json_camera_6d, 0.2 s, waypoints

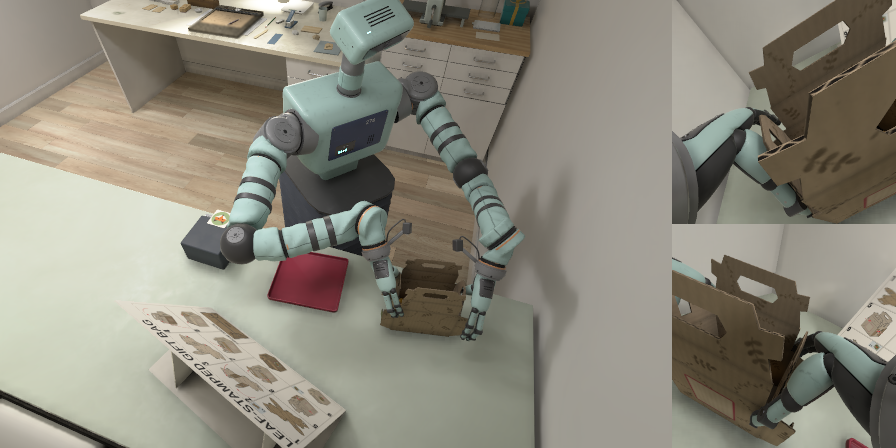R 151 172 874, 46 62 64, -12 75 -65, 81, tips 13 -11 102, 17 84 105, 3 84 106. L 289 209 857, -30 61 73, 3 -76 65, 81, tips 7 17 98, 18 -96 100, 3 -97 101. Base. Camera 872, 2 -65 -76
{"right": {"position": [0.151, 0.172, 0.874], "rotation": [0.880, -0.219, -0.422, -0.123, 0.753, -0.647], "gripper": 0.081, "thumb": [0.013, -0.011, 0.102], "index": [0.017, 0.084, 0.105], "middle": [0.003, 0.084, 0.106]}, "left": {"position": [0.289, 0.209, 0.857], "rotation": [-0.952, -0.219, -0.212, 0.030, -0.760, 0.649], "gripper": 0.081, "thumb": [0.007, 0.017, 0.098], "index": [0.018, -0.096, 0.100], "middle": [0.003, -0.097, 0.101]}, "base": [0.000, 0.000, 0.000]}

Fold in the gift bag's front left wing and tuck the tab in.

{"right": {"position": [0.153, 0.172, 0.876], "rotation": [0.881, -0.226, -0.416, -0.113, 0.753, -0.648], "gripper": 0.067, "thumb": [0.011, -0.004, 0.104], "index": [0.018, 0.070, 0.107], "middle": [0.004, 0.077, 0.106]}, "left": {"position": [0.287, 0.209, 0.856], "rotation": [-0.952, -0.213, -0.221, 0.018, -0.759, 0.650], "gripper": 0.081, "thumb": [0.021, 0.015, 0.100], "index": [0.018, -0.096, 0.100], "middle": [0.003, -0.096, 0.102]}, "base": [0.000, 0.000, 0.000]}
